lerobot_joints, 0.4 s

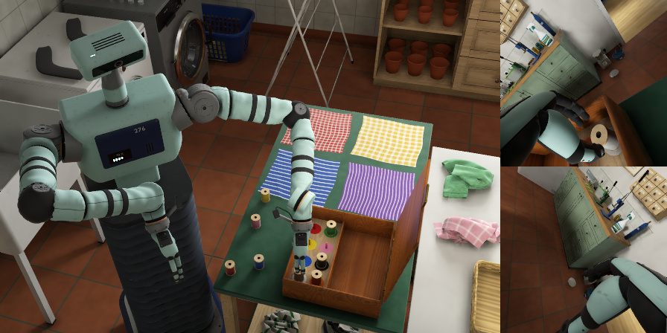R joints 103 33 -99 118 -150 90 -91, 405 5 270, 0 0 -100, 100 0 0, 81, tips 13 -10 103, 18 89 104, 3 90 105. L joints 22 74 -46 100 73 -37 20, 443 370 110, 0 0 -100, -92 38 0, 39, tips 12 -14 105, 18 -65 105, 3 -65 105. Torso joints 365. Base. Camera 1386 -111 1550, -68 25 -69, 39 92 -5
{"right_j1.pos": 103.0, "right_j2.pos": 32.7, "right_j3.pos": -99.0, "right_j4.pos": 117.6, "right_j5.pos": -150.3, "right_j6.pos": 89.9, "right_j7.pos": -90.7, "right_grip.pos": 100, "right_thumb_x.pos": 12.6, "right_thumb_y.pos": -10.4, "right_thumb_z.pos": 103.3, "right_index_x.pos": 17.8, "right_index_y.pos": 89.0, "right_index_z.pos": 104.3, "right_middle_x.pos": 3.4, "right_middle_y.pos": 89.6, "right_middle_z.pos": 105.3, "left_j1.pos": 22.3, "left_j2.pos": 74.0, "left_j3.pos": -45.6, "left_j4.pos": 99.6, "left_j5.pos": 72.6, "left_j6.pos": -36.7, "left_j7.pos": 20.3, "left_grip.pos": 48, "left_thumb_x.pos": 12.5, "left_thumb_y.pos": -13.6, "left_thumb_z.pos": 104.7, "left_index_x.pos": 18.0, "left_index_y.pos": -64.9, "left_index_z.pos": 105.0, "left_middle_x.pos": 3.5, "left_middle_y.pos": -64.7, "left_middle_z.pos": 105.3, "t1.pos": 364.8, "forward.pos": 0.0, "left.pos": 0.0, "turn_left.pos": 0.0}

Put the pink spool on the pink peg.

{"right_j1.pos": 103.0, "right_j2.pos": 32.7, "right_j3.pos": -99.0, "right_j4.pos": 117.6, "right_j5.pos": -150.3, "right_j6.pos": 89.9, "right_j7.pos": -90.7, "right_grip.pos": 100, "right_thumb_x.pos": 12.6, "right_thumb_y.pos": -10.3, "right_thumb_z.pos": 103.3, "right_index_x.pos": 17.8, "right_index_y.pos": 89.0, "right_index_z.pos": 104.3, "right_middle_x.pos": 3.4, "right_middle_y.pos": 89.6, "right_middle_z.pos": 105.3, "left_j1.pos": 14.5, "left_j2.pos": 80.9, "left_j3.pos": -42.0, "left_j4.pos": 110.8, "left_j5.pos": 65.5, "left_j6.pos": -35.2, "left_j7.pos": 29.4, "left_grip.pos": 55, "left_thumb_x.pos": 12.5, "left_thumb_y.pos": -10.9, "left_thumb_z.pos": 104.6, "left_index_x.pos": 18.0, "left_index_y.pos": -67.5, "left_index_z.pos": 105.0, "left_middle_x.pos": 3.5, "left_middle_y.pos": -68.0, "left_middle_z.pos": 105.2, "t1.pos": 364.9, "forward.pos": 0.0, "left.pos": 0.0, "turn_left.pos": 0.0}
